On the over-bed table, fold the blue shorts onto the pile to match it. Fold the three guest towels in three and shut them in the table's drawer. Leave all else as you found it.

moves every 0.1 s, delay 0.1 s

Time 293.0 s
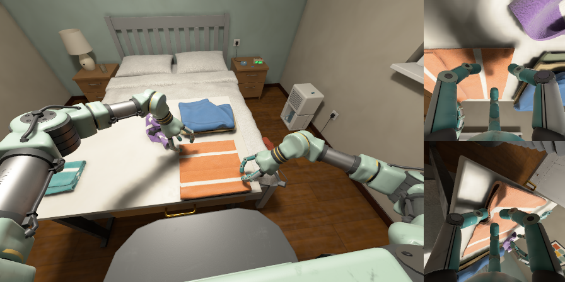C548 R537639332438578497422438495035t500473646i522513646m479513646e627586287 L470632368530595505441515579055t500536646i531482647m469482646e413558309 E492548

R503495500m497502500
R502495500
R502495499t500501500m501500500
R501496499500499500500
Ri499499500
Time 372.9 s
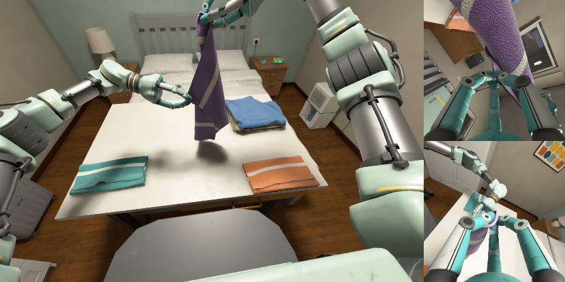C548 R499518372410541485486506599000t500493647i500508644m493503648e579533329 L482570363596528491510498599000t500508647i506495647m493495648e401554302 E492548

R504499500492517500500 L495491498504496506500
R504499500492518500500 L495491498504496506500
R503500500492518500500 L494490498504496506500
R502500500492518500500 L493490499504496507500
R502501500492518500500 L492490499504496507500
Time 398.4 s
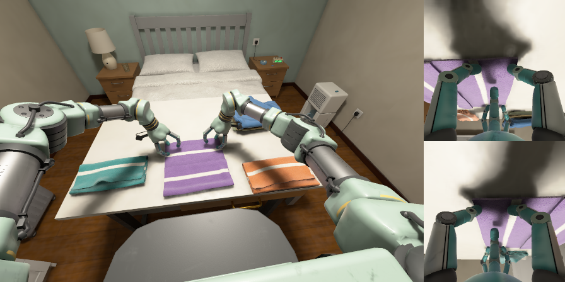C548 R505641379470595496466485407051t500467647i529517647m471517647e569578327 L454641369530595504440516578051t500534647i529482647m472483647e411554308 E492548

R503501496t500505500i496497500m504497500 L499502494t500496500i496503500m505503500
R503501496t500505500m504498500 L499501494t500496500
R503501495t500505500i497497500m504498500 L499501494t500496500i497503500m505503500
R503501495t500504500i497497500m504498500 L499501495t500496500i497503500m505503500
R503501495t500504500i497497500m504498500 L499501495t500496501i497503501m505503500
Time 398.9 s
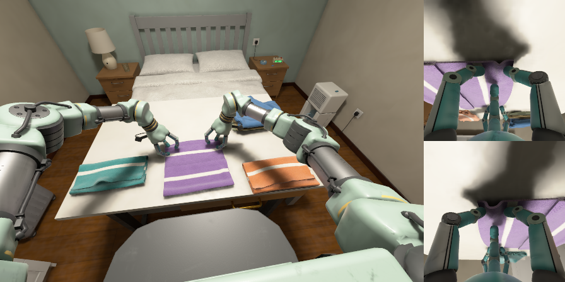C548 R506641378470595496466485407037t500475646i523514646m477513647e570579327 L453641368530595504440516578037t500526646i523486646m478487647e409553307 E492548

R503501496t500504500i497498501m504498500 L498501495t500496501i497503501m505503500
R503501496t500504501i497498501m504498500 L498501494t500496501i497503501m505503500
R503501496t500504501i497498501m504498500 L498502494t500495500i496503500m505503500
R503501495t500504500i497497500m504497500 L498502494t500495500i496503500m505503500
R503502495t500505500i496497500m504497500 L498502495t500495500i496503500m505503500
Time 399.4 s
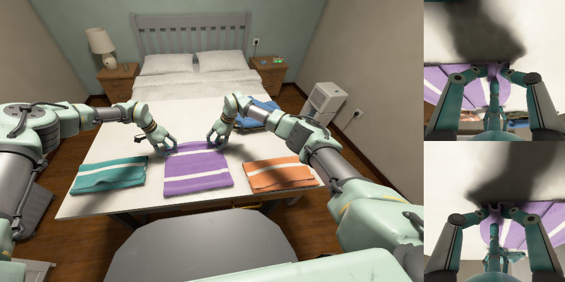C548 R507642377470595496466485407024t500481647i517511646m482510647e572579326 L453641366530595504440516578022t500519647i517489647m485491647e408553307 E492548

R503502495t500505500i497497500m505497500 L498502495t500495500i496503500m505503500
R503501496t500505500i497497500m505498500 L499502495t500495500i497504500m506503499
R503502496t500505500i497497500m505497500 L499502494t500495500i497504500m506503499
R503502495t500501499i496496500m505497499 L498502494t500495500i497504500m506504499
R503502495t500500499m506496499 L498502494t500495500i497504500m506504499
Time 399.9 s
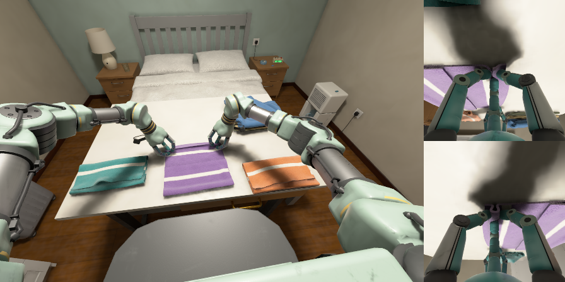C548 R508642375469595496467485407014t500486647i513510647m488508647e574580326 L452642365531595505440516578009t500512647i511492646m490493648e406553306 E492548

Ri496495499m506496499 Lt500499499i497504500m507505498
Ri495494499m506496499 Lt500500499i496504500m503503498
Rm507496498 Li495505499
Ri495494499m503498498 Li495505499
Rt500507497i492492495m511494494 Lt500494497i493506495m510507494
Rt500518490i479485484m524487483 Lt500483491i481513485m523514484
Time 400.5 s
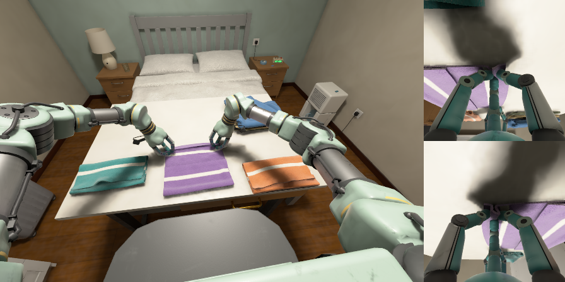C548 R508642375469595496467485407011t500484647i510509648m490505649e575580326 L452642364531595505440516579005t500513647i507494648m491494648e406552306 E492548

Rt500528483i469479472m535481470 Lt500474484i471519473m533520472
Rt500529482i468478469m537480467 Lt500472481i469520469m534521468
L499501497i470520470
Li471520471m533520468
R503501498 L499500497
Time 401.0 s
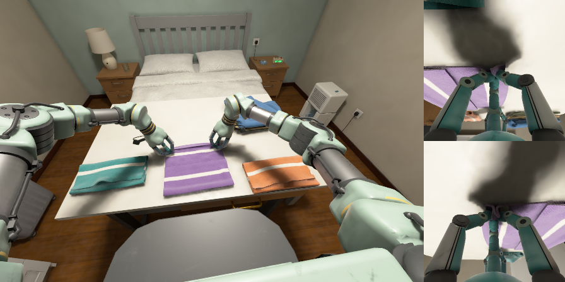C548 R508642374469595496467485407006t500487646i508508647m491504647e575580326 L452642364531595505440516579000t500511646i503494645m494496647e406552306 E492548

R502497497501501499500 L499496495501500501500
R502493495502501499500t500526483 L500492494502500501500
R502489494503500500500 L500488493503500501500
R502487494503500500500 L501486494503499500500
R501486494503500500500 L501485494503499500500
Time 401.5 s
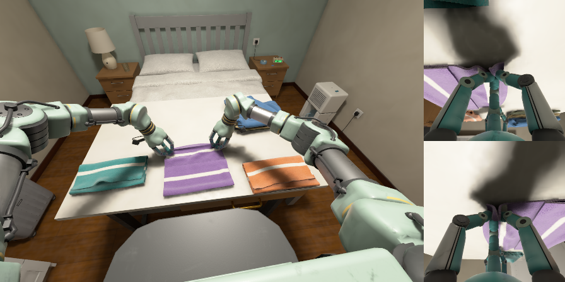C548 R509640373470595497466487407006t500488646i508507647m491504647e577579325 L453640363530595506440514579000t500511646i503494645m494496647e404550304 E492548

R501486495503501500500 L501487495
L500491496502500501500
hold
hold
hold
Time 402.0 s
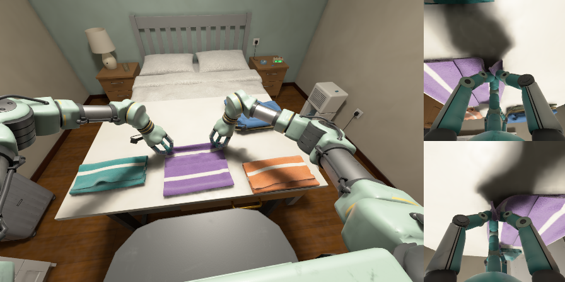C548 R509636372469595501466490407006t500488646i507507646m491504647e580578325 L453636362530595510440511579000t500511646i503494645m494496647e402546303 E492548

hold
R501494494502500500500 L500494494501500500500
R502489489503500501500 L501489489503500500500
R504484482506500501500 L502484482506500501500
R506481477508500501500e522503491 L503481476508500501500
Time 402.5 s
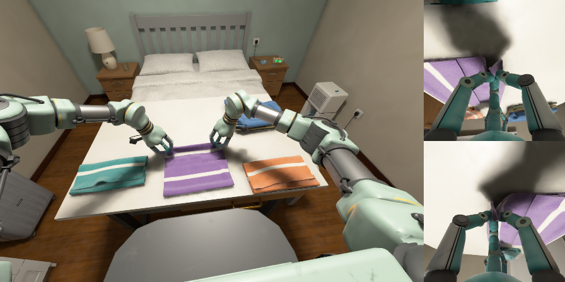C548 R509634370469595503466491406006t500488646i507507646m491504647e582578324 L453634360530595512440509579000t500511646i503494645m494496647e401545302 E492548

R507483473509500502500 L504483472509500501500e484481487
R507486471509500502500 L504486471509500501500e481490485
R507492471508500502500 L505492470508500501500e483500487
R506496471508500501500 L505496471508500501500e483507487
R506502472508500501500 L505502470508500502500e485511489
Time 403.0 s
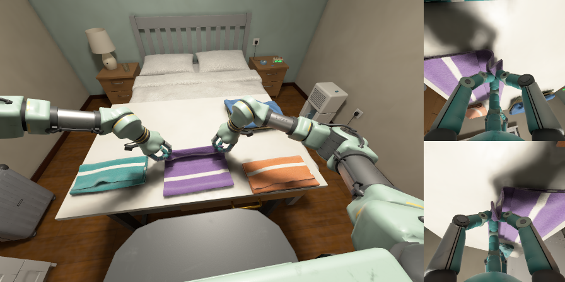C548 R511629359466593515466503406005t500488646i507507646m491504647e593580320 L455629349528593524440498580000t500511646i503494645m494496647e393538296 E492548

R506506471508500501500 L505506469508500502500e488513491
R507509471508500501500i469479471 L505508469508500501500e488515491
R507512471507500501500 L505511470507499501500e491519493
R506514472506500501500 L505513472506499501500e493520495
R505515474505500501500 L504515474505499501500
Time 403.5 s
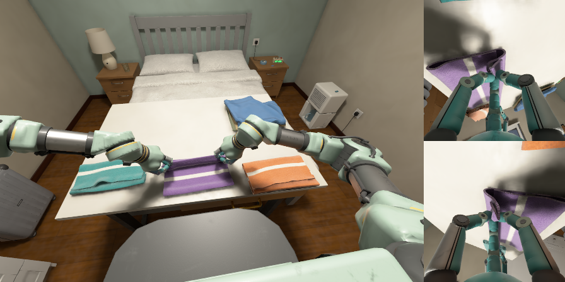C548 R514632348464590526466513407005t500488646i507507646m491504647e601584313 L458632337526590535440487579000t500511646i503494645m494496647e387543292 E492548

R504514479504500500500 L503514478504500501500
R504512484503500500500 L502513483503500500500
L501508490
R502503495
hold
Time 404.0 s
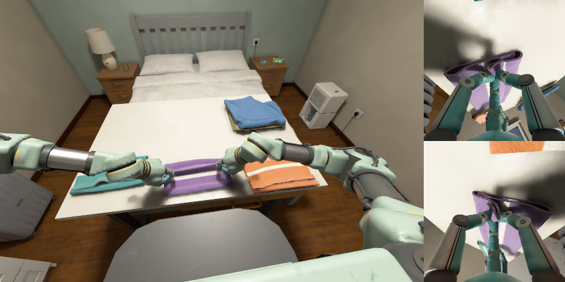C548 R515637341464588530466518408005t500488646i507507646m491503647e605589308 L459637330526588539440483578000t500511646i503494645m494497647e385551290 E492548

hold
hold
R500500499498500499500m535481468 L498500499498499501500t500473482i472520473m533519469
R500499500496500499500t500517489i479485481m525487479 L498499500496499500500t500482488i482514483m523513480
R500499501494500499500t500499497i500496495m503500494 L499499501494499500500t500501497i503502497m501500495
R501499501493501499500t500486501i515505500m487509499 L499499501494500500500t500515500i519493501m484491499
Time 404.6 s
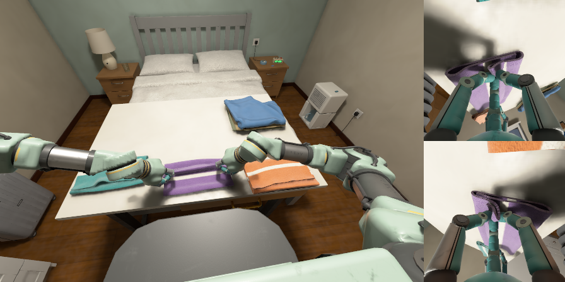C548 R515637341464589528467516407006t500487645i507508646m491504647e604589309 L459637330526589537440485578001t500512646i503494645m494496647e385551290 E492548

R501500500493501499500t500484502i518507501m484511500 L499499501493500500500t500517501i522491502m481489500
R500499500493500499500t500485502i518507502m482511502 L499499500493500500500t500516502i519491503m481489502
R500498500493500499500t500494501i509504501m491505501 L500499500493500499500t500506501i509495502m491495502
R499498501493500499500t500499500i502501500m498501500 L500499500494500499500t500501500i502499501m498499501
R500499500494500499500t500502500 L500499500494500499500
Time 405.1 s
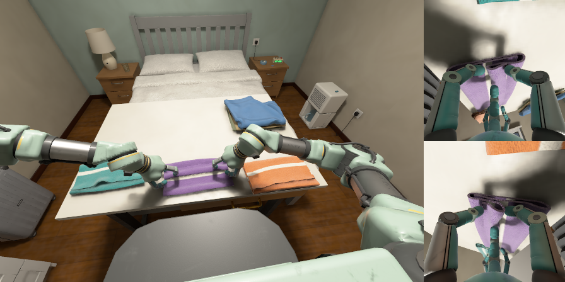C548 R515637341466592518466506406044t500470647i526514646m474515646e603588310 L459637330527592528440494580042t500529647i525486647m475485647e386548292 E492548

R499499500494500499500 L500498500494500500500t500499500
R500499500494500499500 L500498500494500500500
R500498500494500499500i499500500 L500498501494500499500
R500498500495500499500
hold
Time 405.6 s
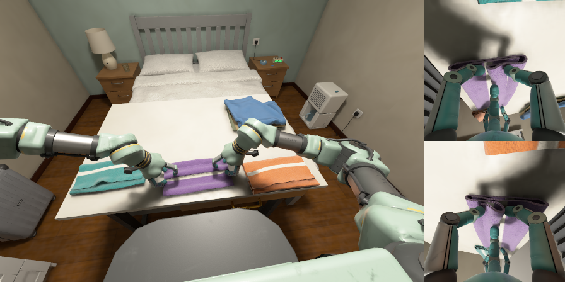C548 R515638341467594510466498406041t500472647i525514646m475514646e601586312 L458637330528594519440502580040t500528647i524486647m476486647e388545293 E492548

hold
hold
R501499495498500500500 L501499494497500500500
R502499490495500499500 L503499490493500499500
R503499484490500498500 L504498483489500499500
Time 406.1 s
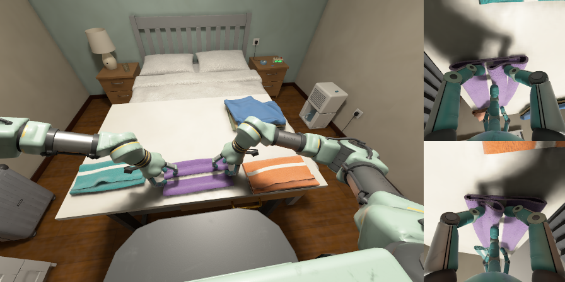C548 R515637341468594507466495406041t500472647i524514646m475514646e600586313 L458637330528594517440504580040t500528647i524486647m476486647e388545293 E492548

R504498479487500498500 L505498479486500498500
R504498475486500498500 L505497474486500498500
R505498473487500498500 L506498472487500498500
R505498472489500498500 L506497472489500498500
R505497474491500499500 L505497474491500498500e500499500
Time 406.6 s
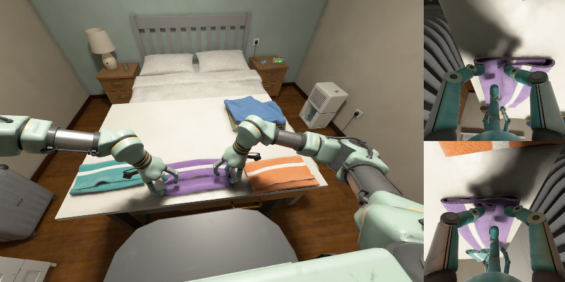C548 R517637331471595490466479408041t500472647i524514646m475514646e600585313 L461637319531595498440521577040t500528647i524486647m476486647e388545293 E492548

R503493480494500499500 L503494480494500499500e499498499
R502489487 L502489486e498494498
R501481492 L501481492e498491497
R501475494 L501475495e497485496
R500473496 L501473496e499483497
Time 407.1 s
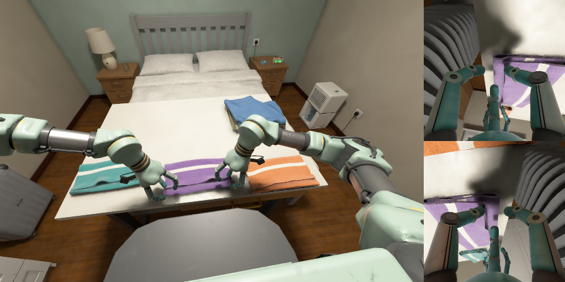C548 R518633324472594483465473410041t500472647i524514646m475514646e602584313 L462632313532594492440527576040t500528647i524486647m476486647e388542293 E492548

R500476497 L501476497
R500485498 L500485498
hold
L500498499
hold
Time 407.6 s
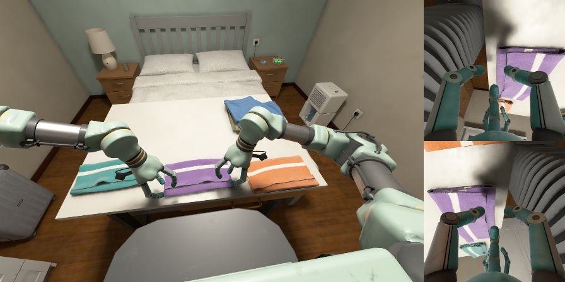C548 R518626323472594483465473410041t500472647i524514646m475514646e602581315 L462626312532594492440527575040t500528647i524486647m476486647e387537291 E492548

hold
hold
B494497500
B485491500
L501498497500500500500 B473484500
B463478500
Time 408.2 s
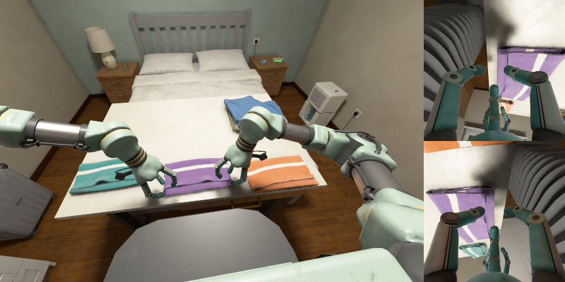C548 R519626322472594482465473410041t500472647i524514646m475514646e603580313 L463626311532594491440527575040t500528647i524486647m476486647e388537289 E492548

B453473500
B446469500
B442466500
B441465500
B442466500
